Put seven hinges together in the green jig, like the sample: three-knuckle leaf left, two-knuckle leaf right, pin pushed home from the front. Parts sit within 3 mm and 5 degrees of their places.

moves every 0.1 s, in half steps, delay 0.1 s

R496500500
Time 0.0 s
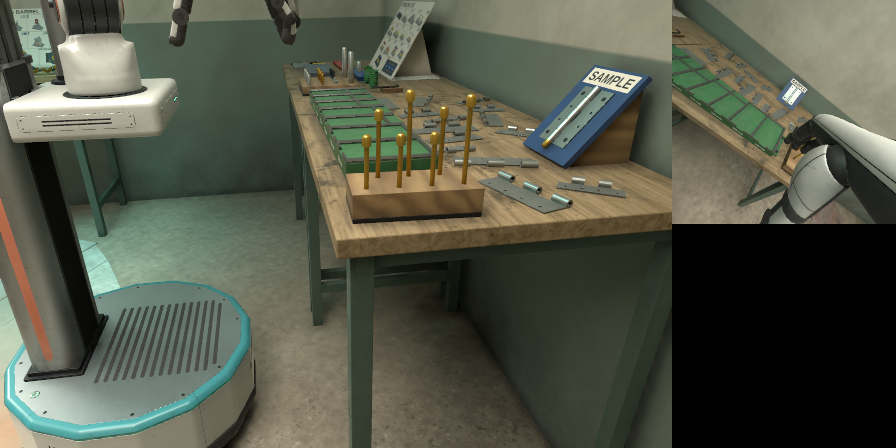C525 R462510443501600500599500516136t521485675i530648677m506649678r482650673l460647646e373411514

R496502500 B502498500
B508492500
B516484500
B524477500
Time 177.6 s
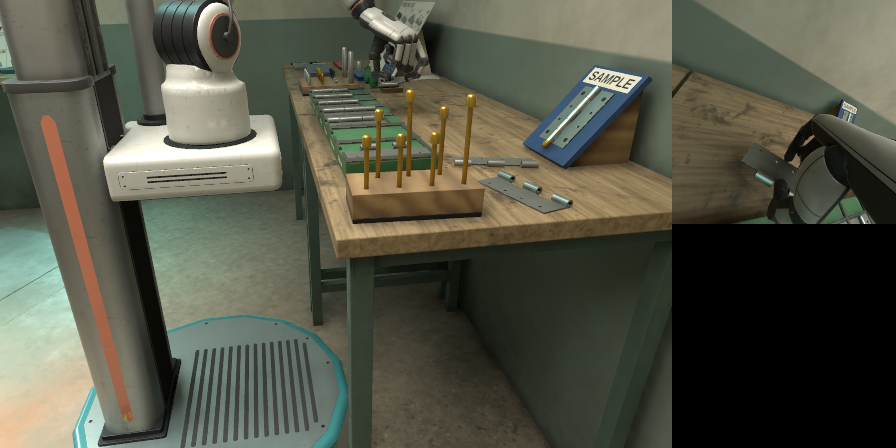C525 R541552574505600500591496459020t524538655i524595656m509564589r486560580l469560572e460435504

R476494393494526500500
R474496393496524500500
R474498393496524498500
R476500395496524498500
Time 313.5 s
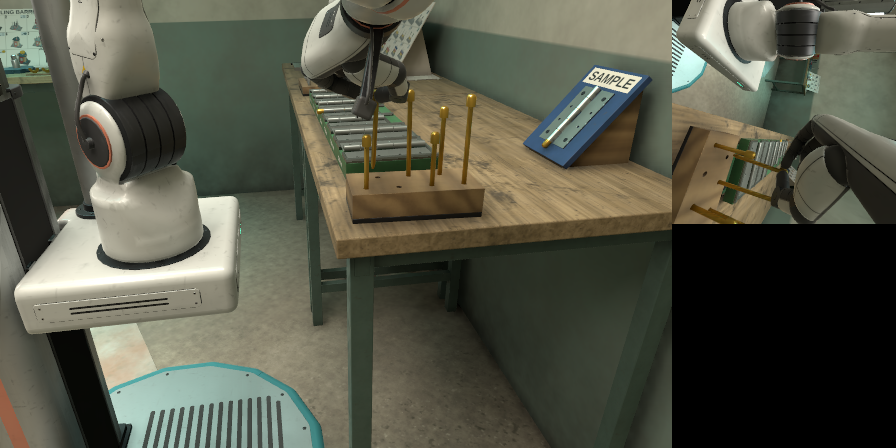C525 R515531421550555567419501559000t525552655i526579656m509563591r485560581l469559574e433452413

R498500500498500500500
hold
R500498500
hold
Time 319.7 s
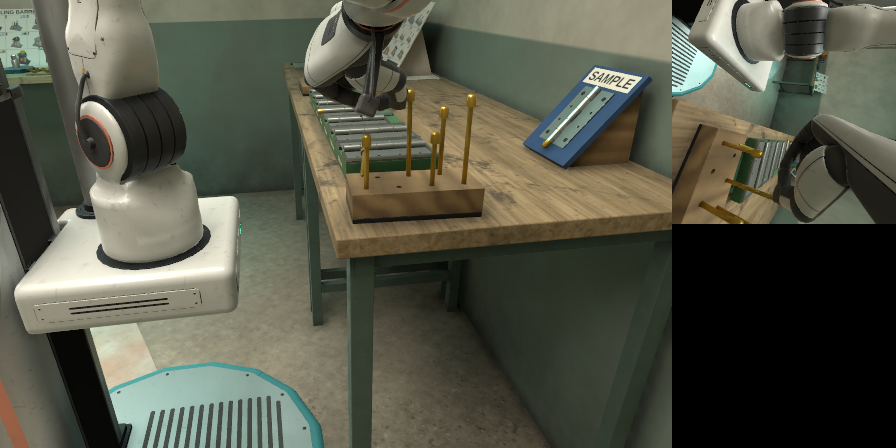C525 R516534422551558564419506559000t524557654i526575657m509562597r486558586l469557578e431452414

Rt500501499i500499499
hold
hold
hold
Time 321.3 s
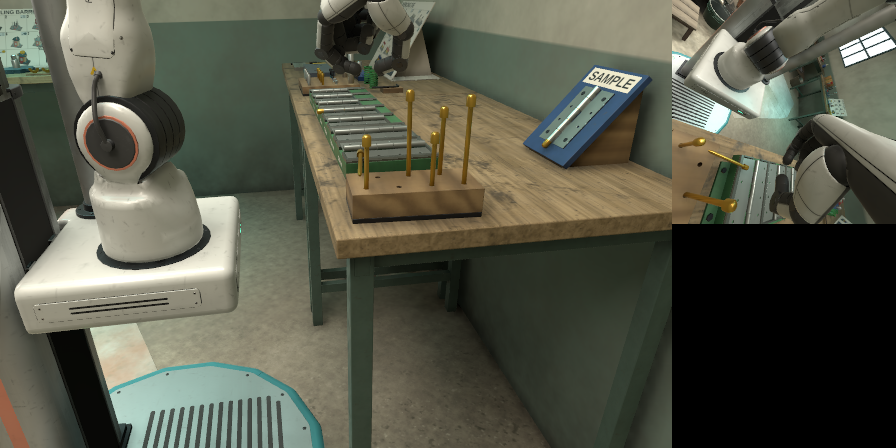C525 R513528443518590540406504533008t524546654i525588656m508562604r486557594l469557584e433452416

R500586542451470515500
R498578532462476508500
R497566522474484503500
R497548510486492501500
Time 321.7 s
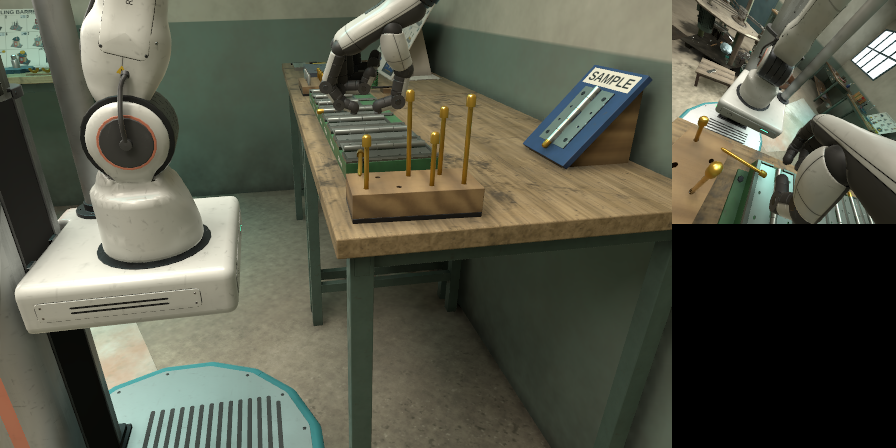C525 R513546450501600507401500510008t524546654i525588656m508562605r486557594l470556584e449455423

R498528502
R498510500502500500500
hold
hold
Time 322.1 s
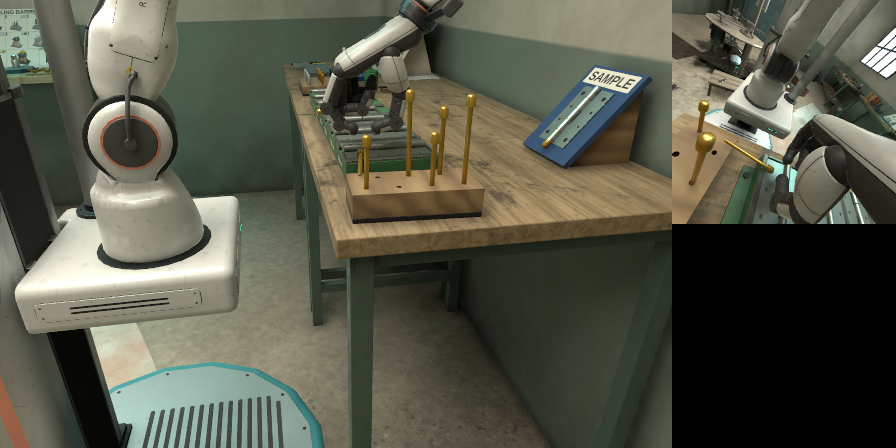C525 R512553452500600500400500507008t524546654i525588656m508562605r486557594l470556584e453456425

hold
hold
hold
R498498496
hold
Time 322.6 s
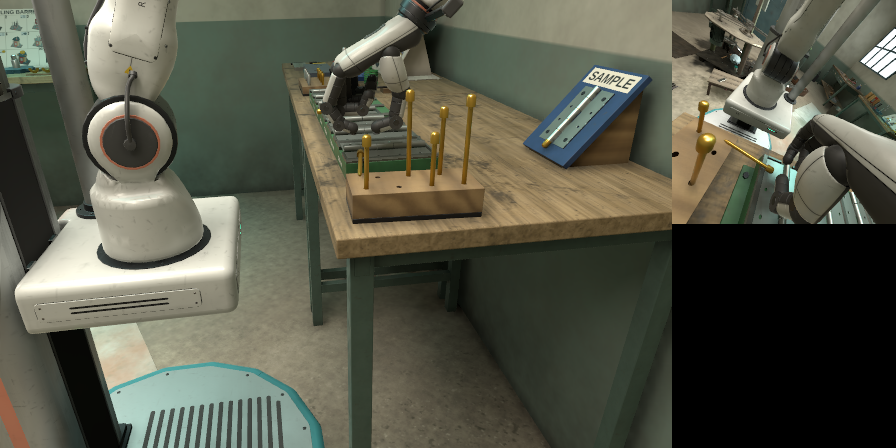C525 R512553452500600500400500507008t524546654i525588656m508562605r486557594l470556584e453456425

hold
hold
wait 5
R496504492500494500500
R491512486500488500500
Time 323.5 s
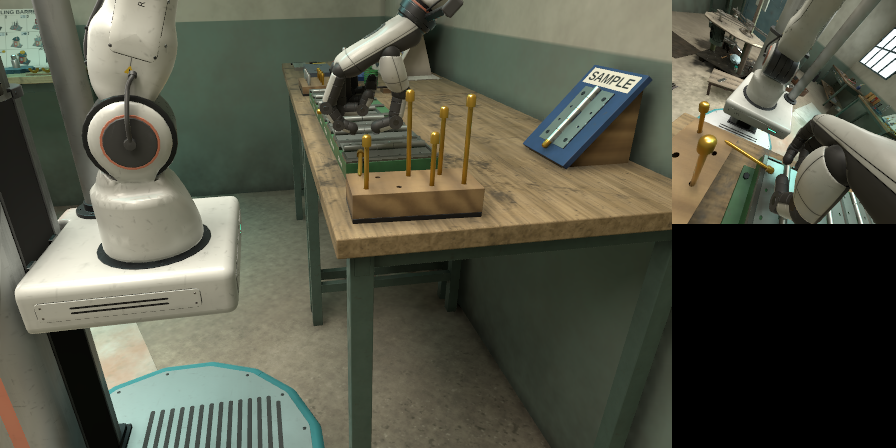C525 R512553451500600500400500507008t524546654i525588656m508562605r486557594l470556584e453456425

R487522483500486500500
R489526485500488500500
R493526490
R498524496
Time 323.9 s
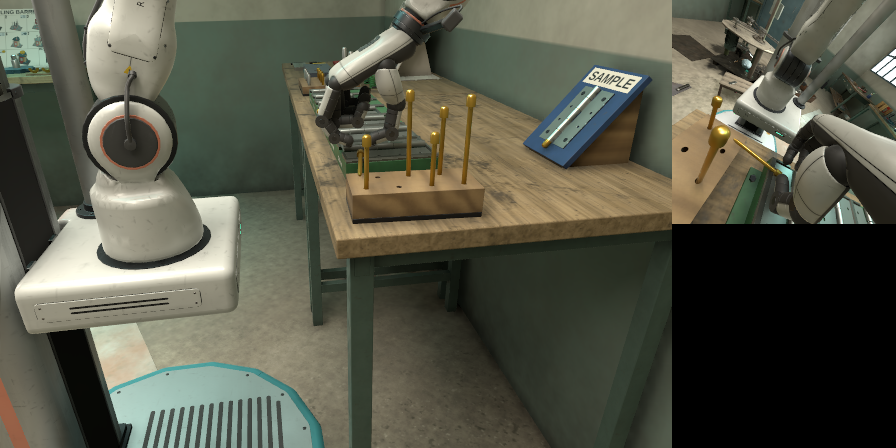C525 R510558448500600500400500497008t524546654i525588656m508562605r486557594l470556584e452456425

R498520498
R498516498
hold
R500502498500498498500
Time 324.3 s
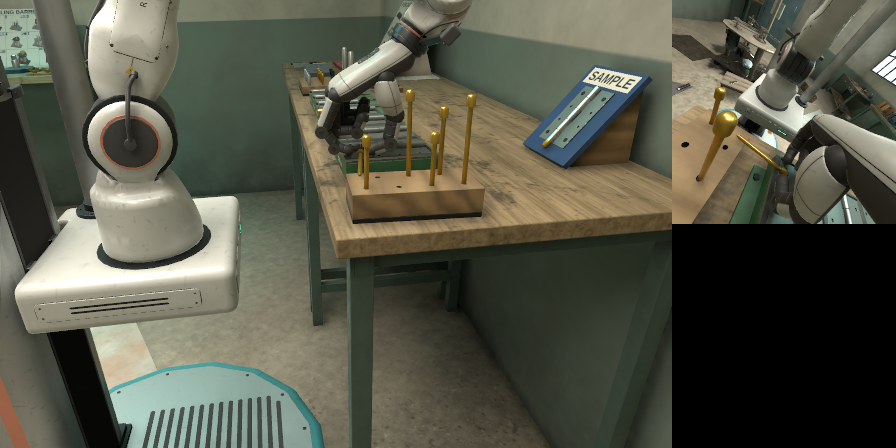C525 R510562448499600500400499497008t524546654i525588656m508562605r486557594l470556584e454456425

Rt500501500r500500499
Rt500504499i500498499m501500496r500500496l500500497
Ri500497499m501500495l501500496
Rr500500496l501501496
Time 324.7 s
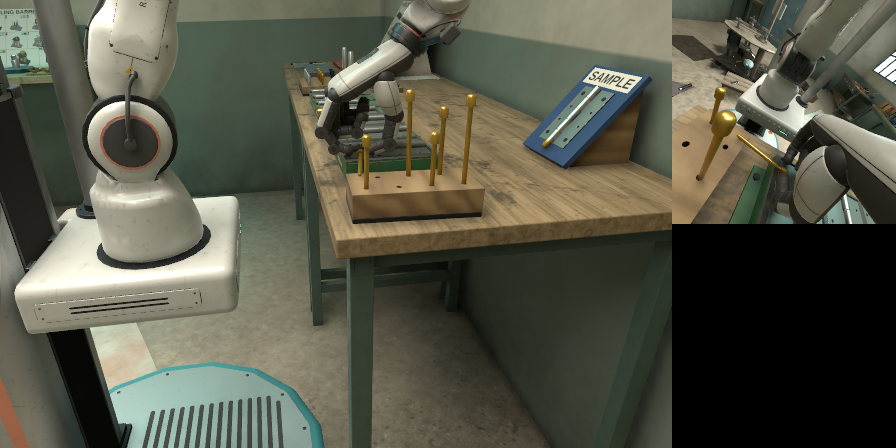C525 R510562448500600500400500496005t524548654i525587655m509562602r486557592l470556582e454456425

Rm500500495r500500496l501501496
Rt500497501i500501502m499499505r500500503l500500503
Ri499502502m499499505r500500503l500498504
Rt500500501i500501502m500501507r499500505l500499505
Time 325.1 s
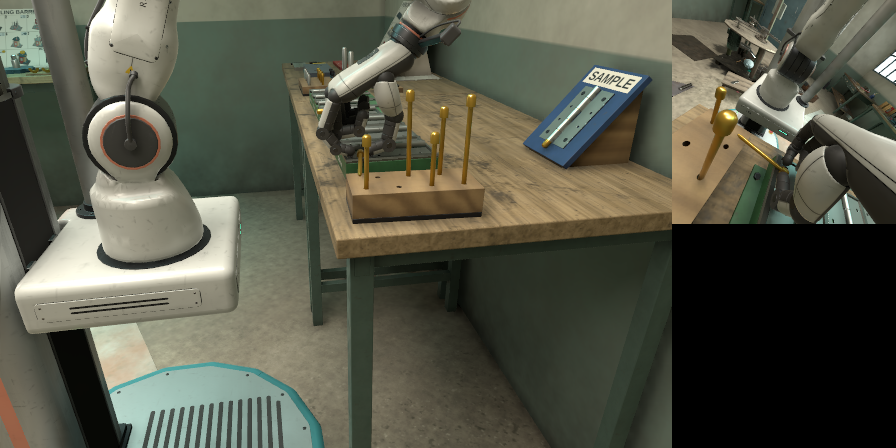C525 R510562448500600500400500496003t524548654i525586655m509561601r486557590l470556581e454456425

Rt500505500i500497501
R500502500m500501502
R502500500i500496501
R500494500t500502500i501495500
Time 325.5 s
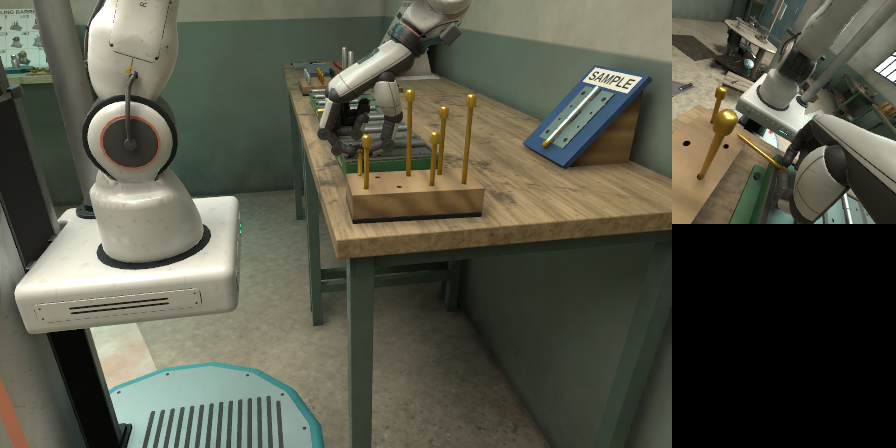C525 R510562448500600500400500496000t525552654i525584657m509562605r486557593l470556584e454456425

R498488498t500502501i500500499
R500484498t500499500i500499499m500500499
R500478496t500501498i500498498m500500496r500501496l500501497
R500472494t500502498i500495499m500499495r500500496l501501496
